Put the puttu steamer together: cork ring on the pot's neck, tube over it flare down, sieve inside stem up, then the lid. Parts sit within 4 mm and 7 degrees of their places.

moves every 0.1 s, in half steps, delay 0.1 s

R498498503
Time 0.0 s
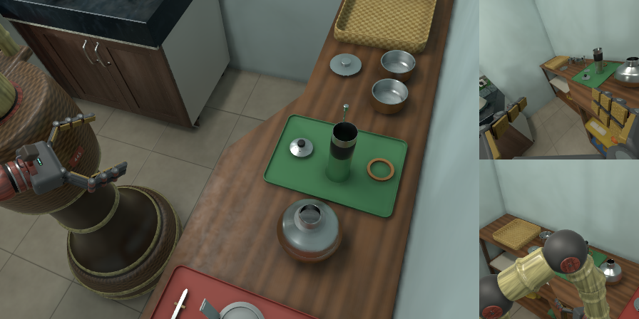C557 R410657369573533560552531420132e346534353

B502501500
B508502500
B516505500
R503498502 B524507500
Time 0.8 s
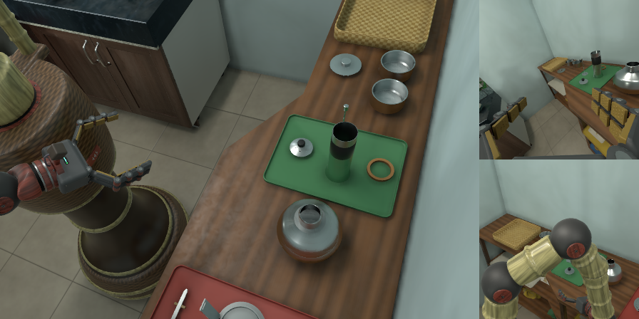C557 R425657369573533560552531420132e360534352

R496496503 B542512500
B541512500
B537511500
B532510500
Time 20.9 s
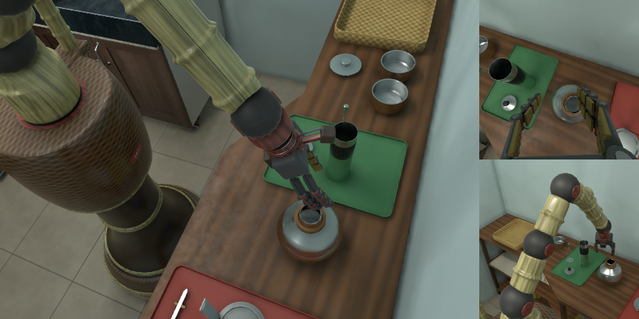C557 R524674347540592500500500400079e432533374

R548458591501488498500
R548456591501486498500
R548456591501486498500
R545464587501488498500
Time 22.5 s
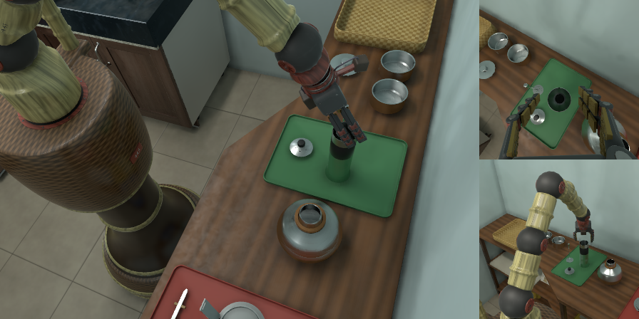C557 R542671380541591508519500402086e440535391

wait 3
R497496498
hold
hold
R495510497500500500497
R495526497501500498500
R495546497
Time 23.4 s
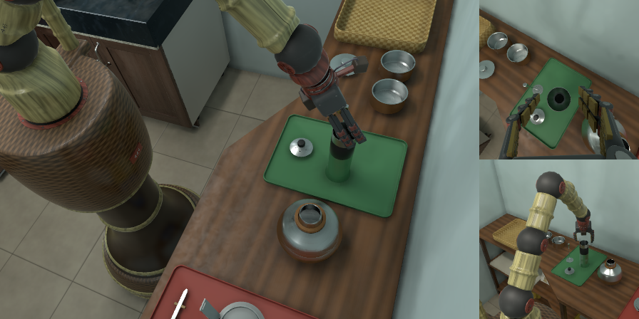C557 R542673380541591508519500402086e440535391

R497554498501500498487
R496560500
R496556500500500500491
R496544500
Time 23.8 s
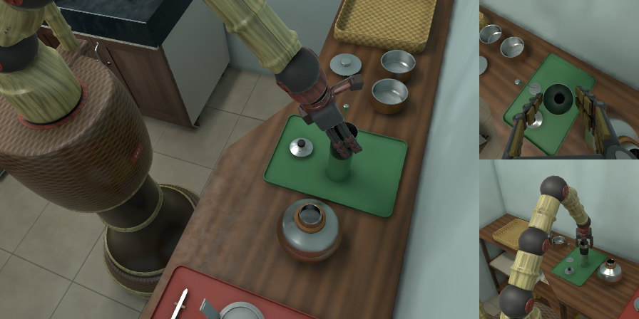C557 R542683379542591509519500402073e445541389

R497530498
R497512498
hold
hold
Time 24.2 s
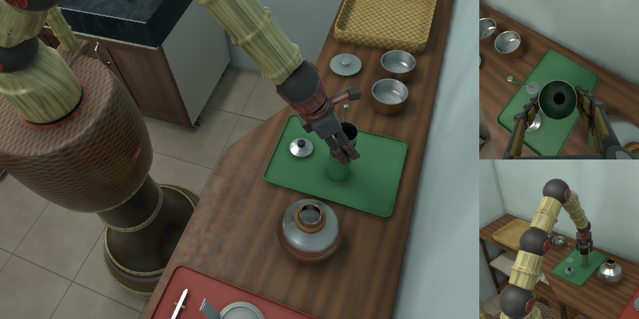C557 R542691379541591509519500402071e448546388

R496498500500500500481
hold
hold
hold
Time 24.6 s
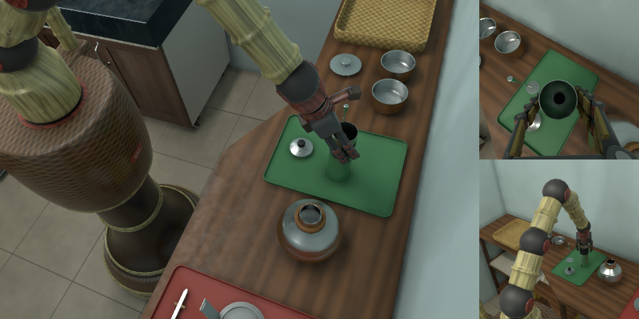C557 R542691380541591508519500402067e448546388

hold
hold
hold
hold
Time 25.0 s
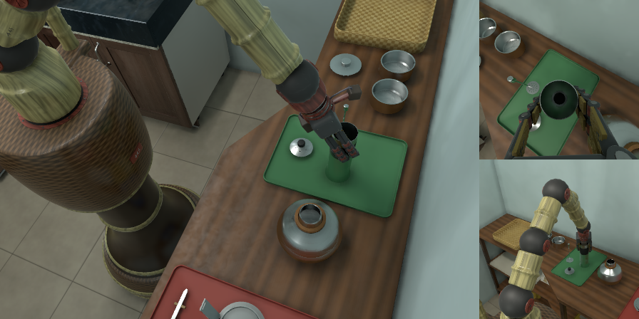C557 R542691380541591508519500402059e448546388

hold
hold
R497482498501502498504
R495464497
R495436493500506500500
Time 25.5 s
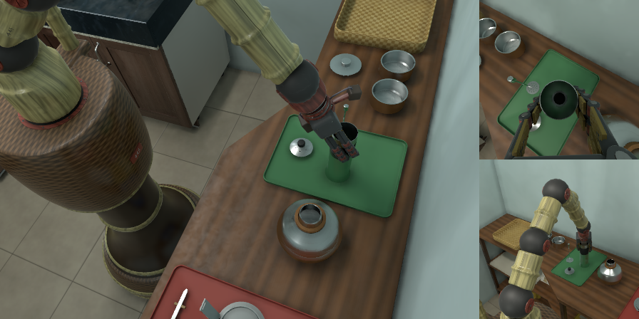C557 R542690380541591509519501402059e448546388

R491416488500508500500
R484404475500510500500
R477404460500510500500
R469412441500510500500
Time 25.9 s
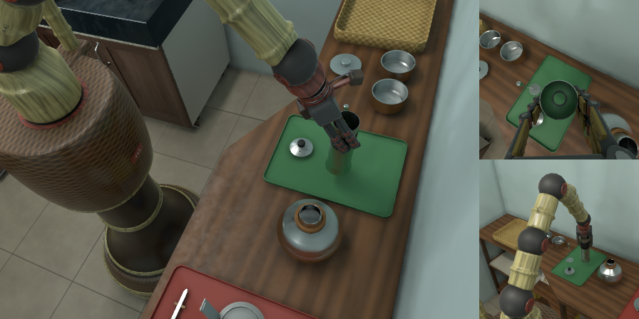C557 R541676377542591506514500401059e440536389

R462422428500512500500
R458434419500512500500
R454442415500510500500
R453448412500510500500
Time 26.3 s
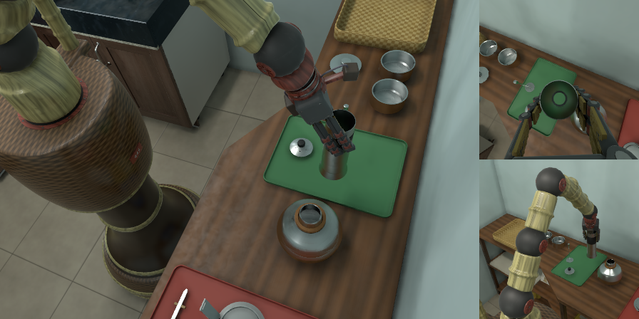C557 R533660364542591503506501400059e429527386

R452450414500510500500
R452450414497510501500
R452454414497510501500
R460480425500512500500
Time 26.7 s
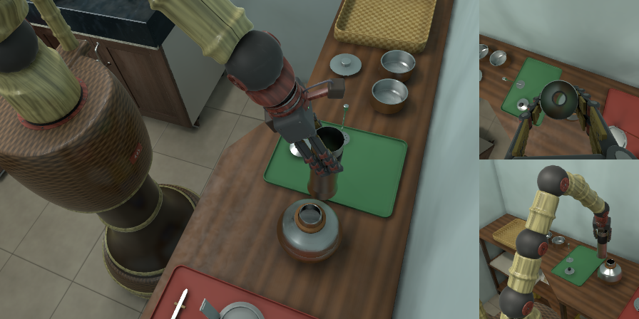C557 R524650346542591500499500400059e420522381

R466508442500512500500
R482526467
R492524489497506501500
R497514501
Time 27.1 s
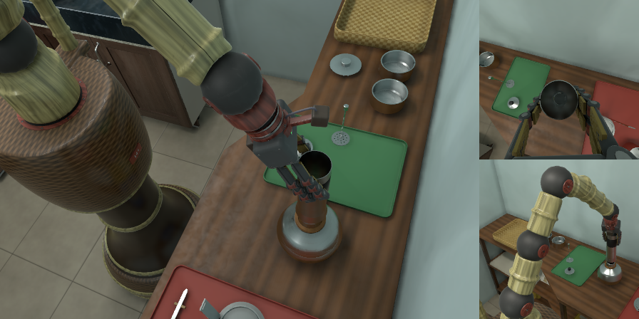C557 R517650334542591497492500400059e417521376

hold
R496494503
hold
hold
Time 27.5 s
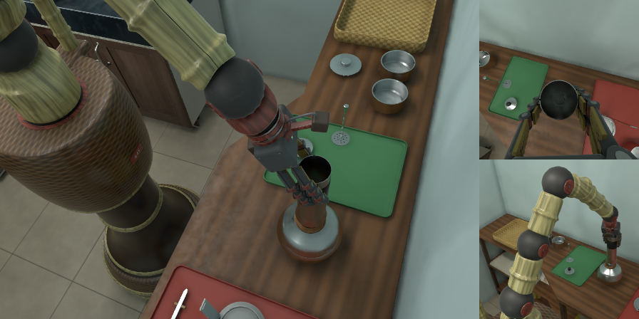C557 R517653334541591495490499400059e418522376

hold
hold
hold
hold
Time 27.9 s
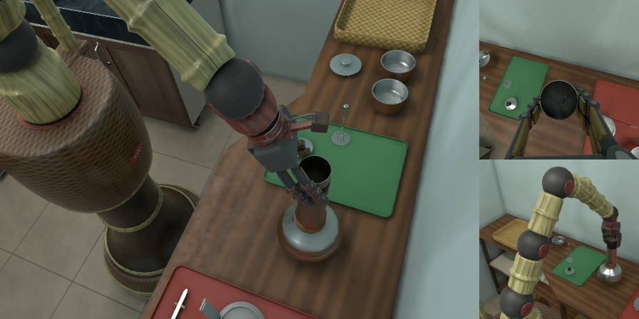C557 R517653334541591495490499400059e418522376

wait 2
R498498503
R499500506501500498500
R499504506
R497504505
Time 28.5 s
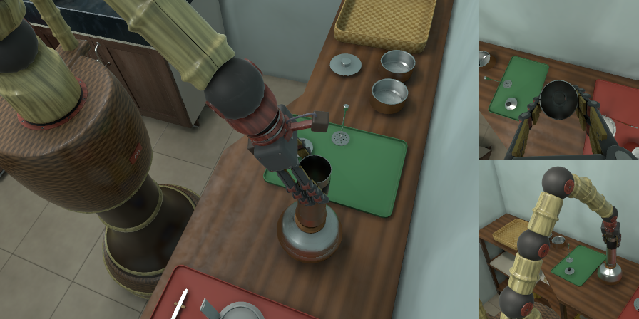C557 R518653334542591496490500400059e418522376

R498506503
R496506503
R497508501
R496506500
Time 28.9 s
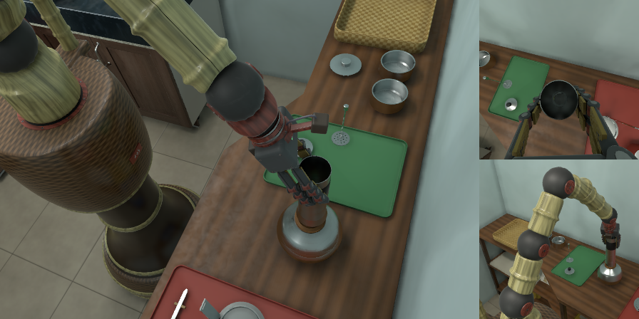C557 R518655335542591496490500400059e419523376

R497506501
R497506501
R497506501
R497506501
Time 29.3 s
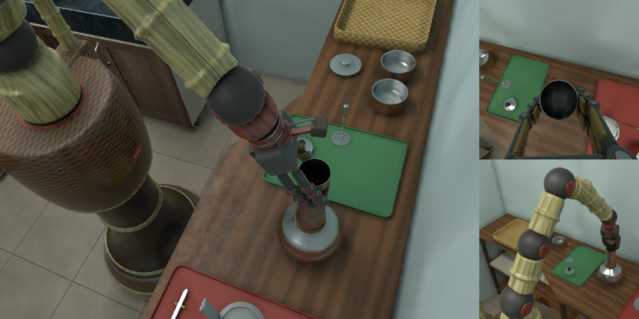C557 R518658335542591496490500400059e420524376

R497506501
R497504501
R497502501
R497502501
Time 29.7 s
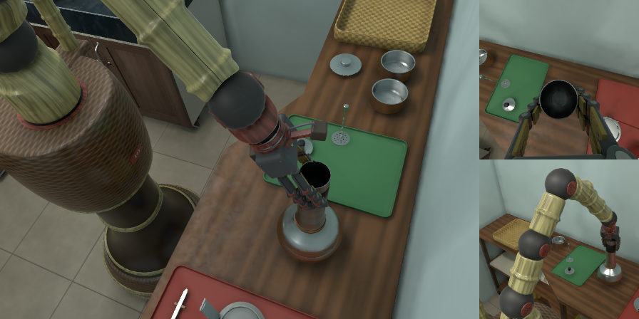C557 R518660335542591496490500400059e421525375

R496504500
R497508501
R497496501
hold
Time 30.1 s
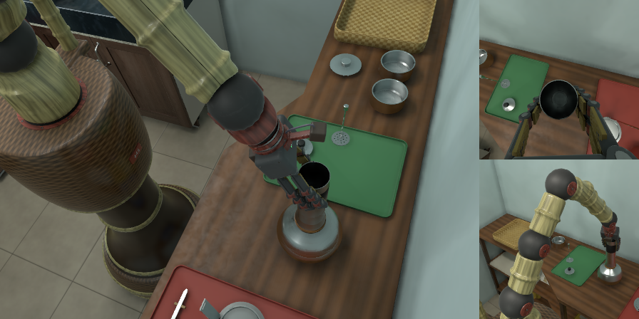C557 R518660335542590496490500400059e422525375

hold
hold
hold
hold
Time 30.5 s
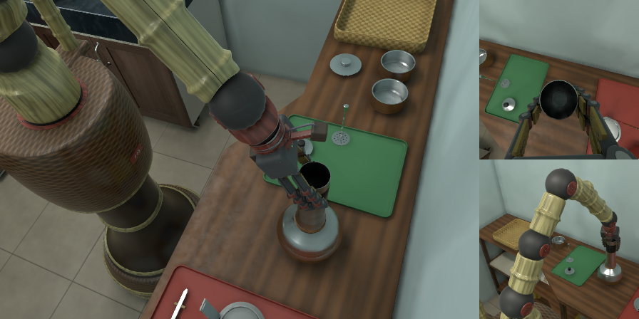C557 R518660335542591496490500400059e421525375

R497496501502500501513
hold
hold
hold
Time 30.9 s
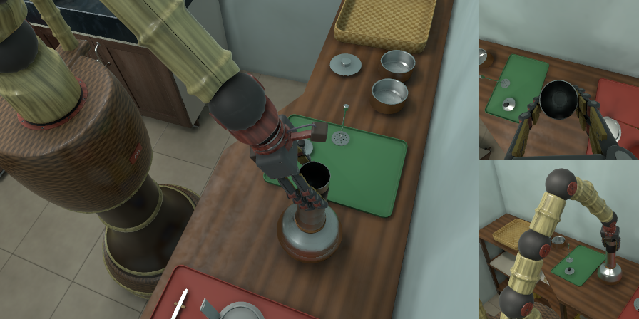C557 R518660335542591496490500400059e421525375

hold
hold
R497498501
hold
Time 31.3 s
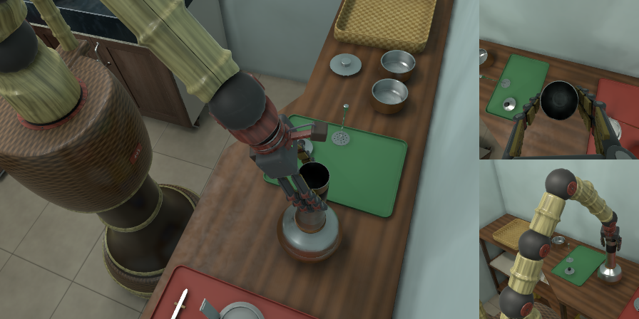C557 R518660335542591496490500400072e421525375

hold
hold
R497480501500498500500
R497462501499496502500
R498434499498494503500
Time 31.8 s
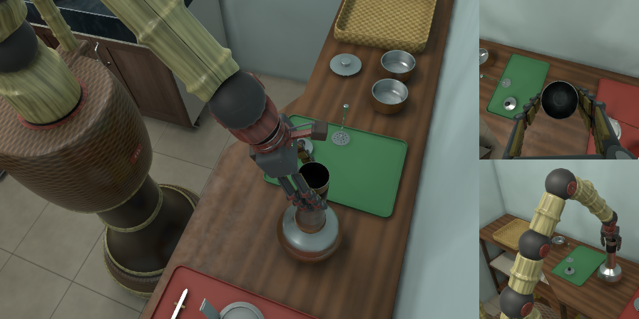C557 R518658335542591497491500400072e421525375

R500416504499494506500
R505402519500492509500
R513410539499488513492
R526436567498488512500
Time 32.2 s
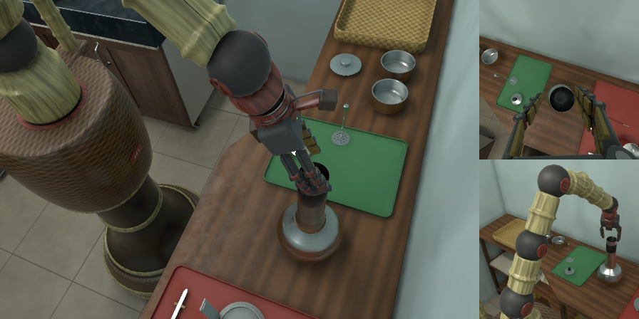C557 R518641337537593498496499400072e415520379

R538470592499490511486
R544492605499490511500
R543496607500490509479
R540496605500490509500
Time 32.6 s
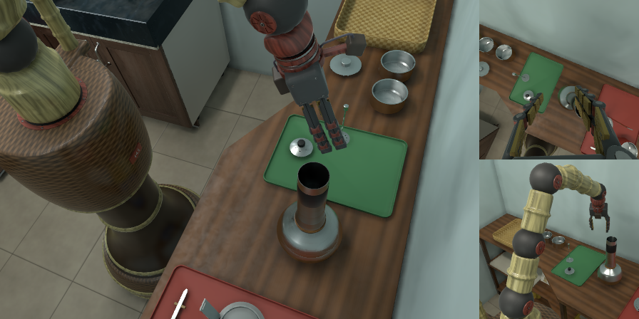C557 R527636355529596499504498400069e418519387

R538496604500490509480
R539498602500490509500
R540498600500490509489
R540504600501490510500
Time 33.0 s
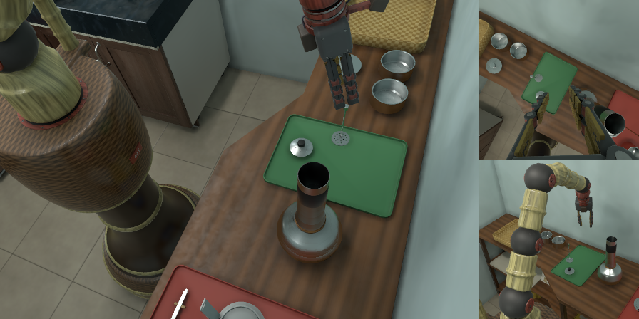C557 R536636377522597499511497401045e425522395

R539512598501490510488
R535530593501488510500
R531544584500488509500
R523560566500488509500
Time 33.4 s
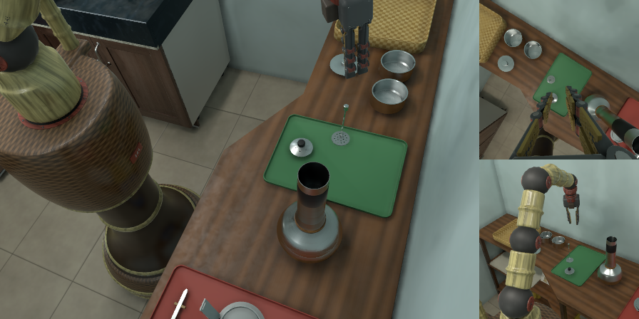C557 R544639395516599501518498402031e435529402

R516570546500490509500
R508580527500490509500
R503584515501490507500
R498586508501492507500
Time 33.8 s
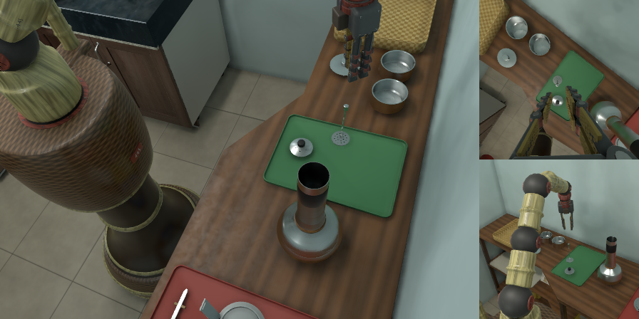C557 R548654406508600500525498403031e446540407

R496586503501492507500
R496584500499492506500
R497576498500494504500
R497556498500496504500
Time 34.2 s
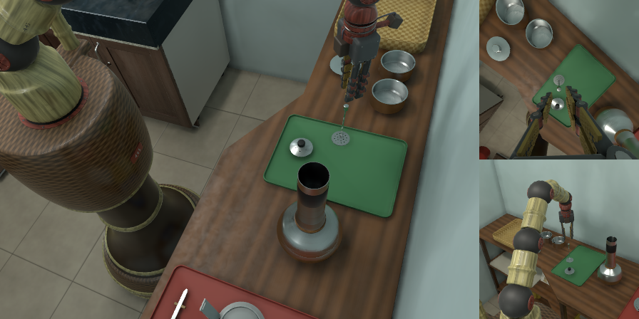C557 R549672407502600500531500405031e455551408

R495536497501496503500
R497514498
R496502500
hold
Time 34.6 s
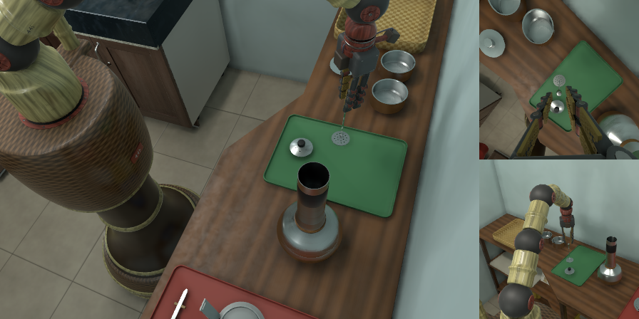C557 R548682407499600501534501406031e458557408

hold
hold
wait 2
R496496495
hold
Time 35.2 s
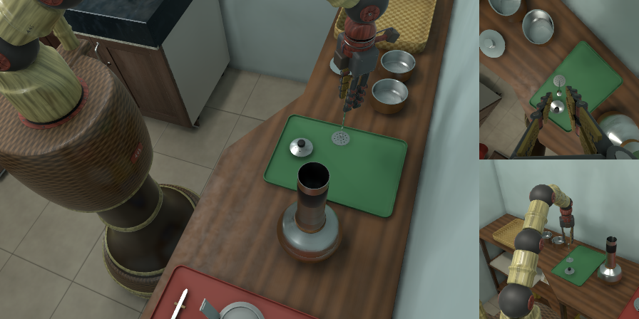C557 R549682408499600501534501406031e458557408

hold
hold
R495504497498500499494
R493514496499500497490
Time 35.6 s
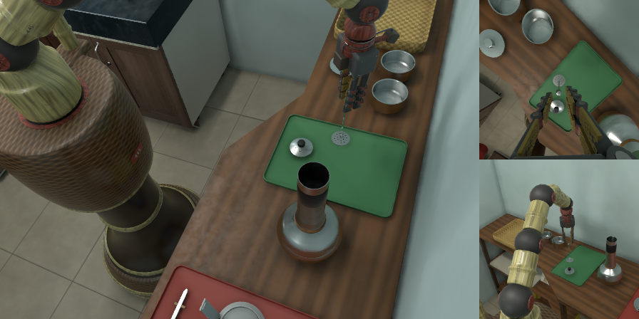C557 R548682407500600501534501406031e458557407

R493518496
R497514498
R497508498
hold
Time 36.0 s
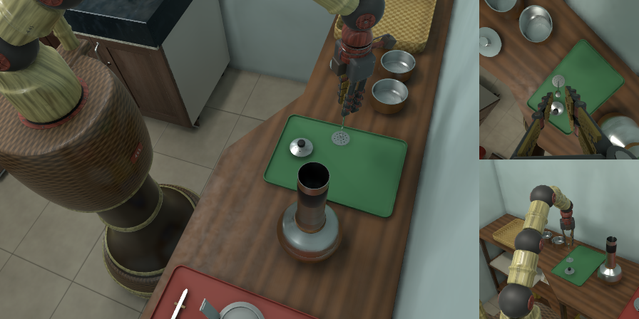C557 R548686407500600500534500406024e459558407

hold
R496494500500500500487
hold
R498496499
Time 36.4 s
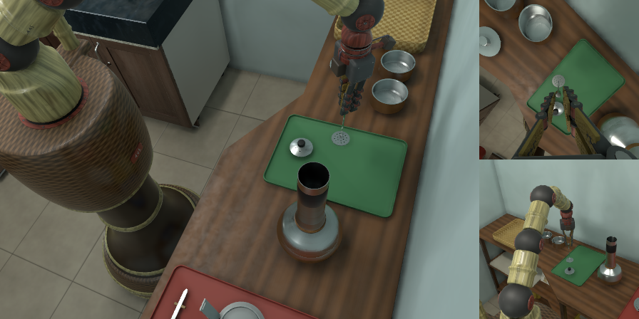C557 R548686407500600500534500406014e459558407

hold
hold
hold
hold
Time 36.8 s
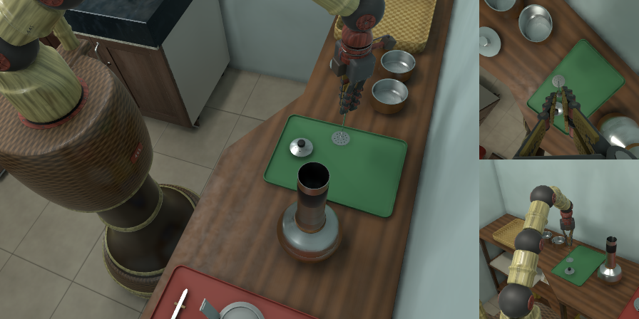C557 R548686407500600500534500406012e459559407

hold
R497482498500502500500
R495462497500504500500
R492436489500508500500
R486418476500510500500
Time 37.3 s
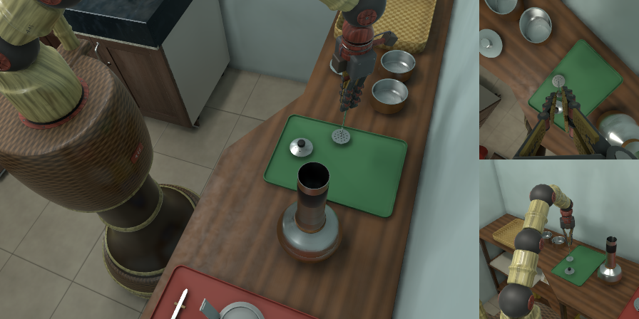C557 R548682406500600500532500405012e458557407

R478410458500512500500
R471408445500512500500
R467410436500514500500
R465412435499514502500
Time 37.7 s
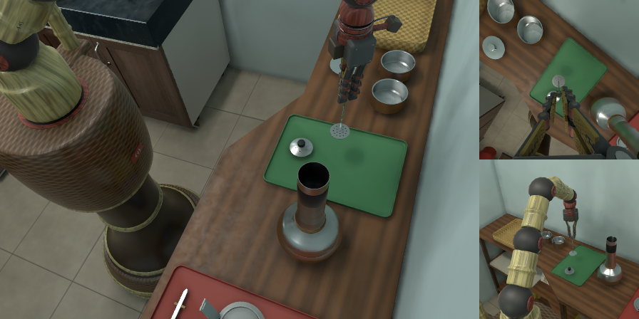C557 R543664398501600500524500403012e450546404

R466414433499514502500
R468412434499512502500
R465412435501512503500
R465412435500514500500
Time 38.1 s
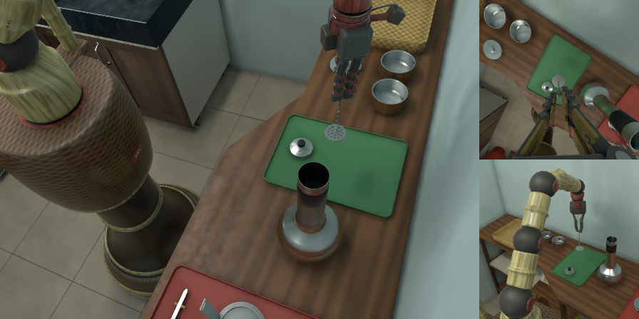C557 R537647384501600500514500401012e441535398

R466414433500514500500
R466412433500514500500
R466412433499512502500
R467412436499512502500
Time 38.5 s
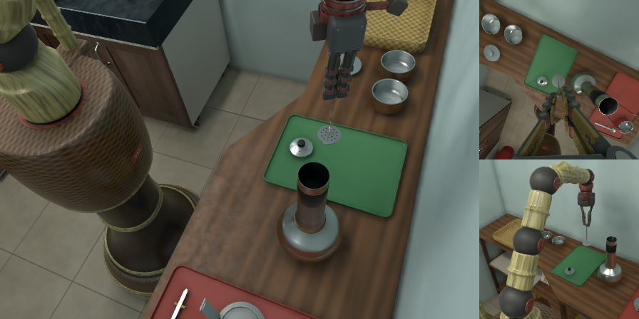C557 R530629371501600501504501400012e432528393

R465414435499512502500
R465414435500514500500
R470420439500512500500
R474430449500510500500
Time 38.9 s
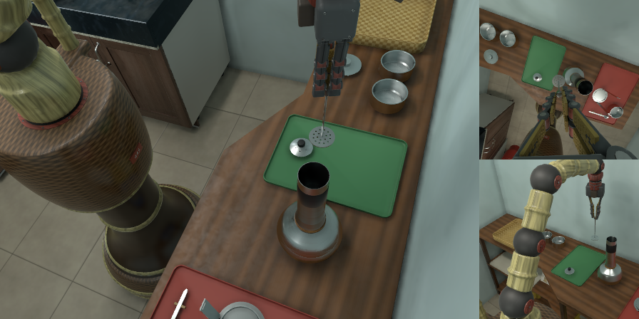C557 R523612358501600501495501400012e424523389

R479452463499508502500
R488470477
R493484487
R496492495
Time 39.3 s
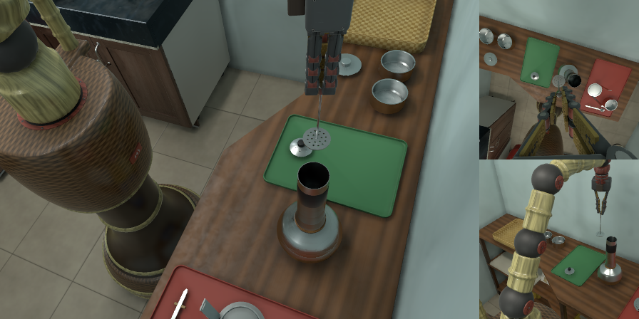C557 R520603351500600500491500400012e421521387

hold
hold
R496496500
hold
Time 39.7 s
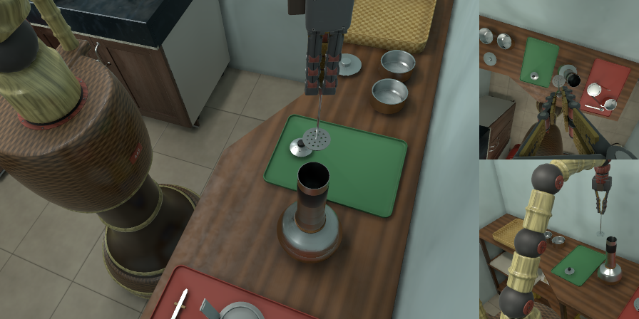C557 R520603351500600500491500400012e421521386

R496496500
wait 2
R494498483
R490498465
R486498444
R485500432500502500500
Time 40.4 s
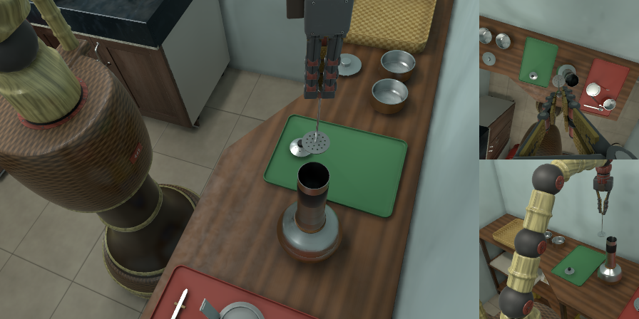C557 R519603349500600500491500400012e421521385

R487504438
R490510453
R493516476
R495520493
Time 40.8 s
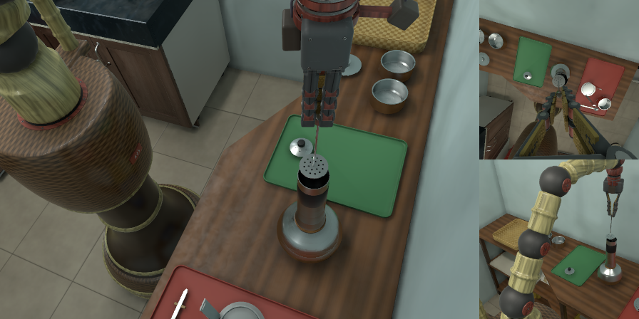C557 R517604335500600501490501401012e422523380

R496522503
R496522503
R496532503
R496544503499500502500
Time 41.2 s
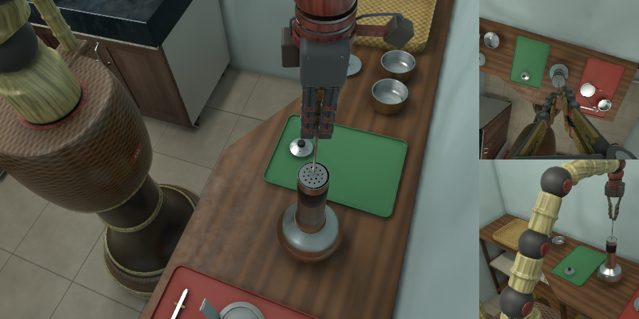C557 R517609334500600500490500401012e422524379

R498558503497500501500
R498566503
R496572503
R496570503498500499500
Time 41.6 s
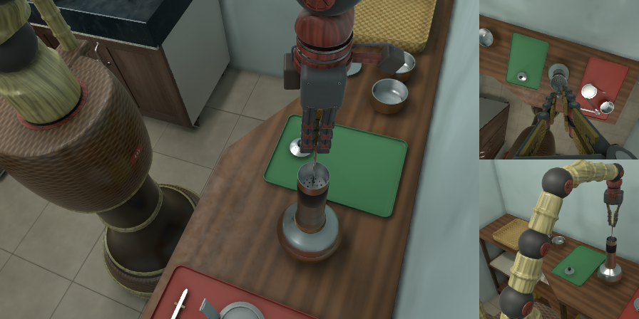C557 R517622335499600499490499401012e425526379

R496570503
R495564504496500500500
R495550504
R496532503
